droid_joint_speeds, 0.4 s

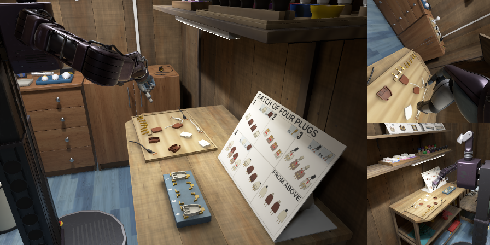R joints 65 61 -88 127 53 -42 -11, 422 -107 212, 37 -7 -93, 19 98 0, 29, tips 13 11 105, 12 68 105, 5 37 62, -8 34 56, -18 33 50. Torso joints 793. Base. Camera 163 -1135 587, 33 84 -42, 93 -37 -2

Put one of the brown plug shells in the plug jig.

[0.04, 0.01, 0.01, 0.02, 0.04, -0.02, 0.00, 0.64, 0.000, 0.000, 0.000, 0.000, 0.000, 0.000, 0.000, 0.000, 0.000, 0.000, 0.000, 0.000, 0.000, 0.000, 0.000, -0.049, 0.000, 0.000, 0.000]
